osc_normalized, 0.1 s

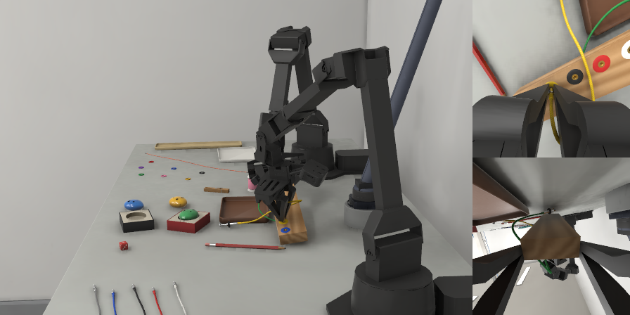R 190 -98 75, -2 98 -18, -99 1 14, 60. L 203 84 52, -14 -22 -97, -51 -82 26, 6. Camera 333 1450 527, -2 -97 -24, -100 3 -2

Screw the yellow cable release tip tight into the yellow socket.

[0.000, 0.000, 0.000, 0.000, 0.000, 0.000, -0.68, -0.003, 0.001, -0.001, 0.000, -0.001, -0.004, 0.38]
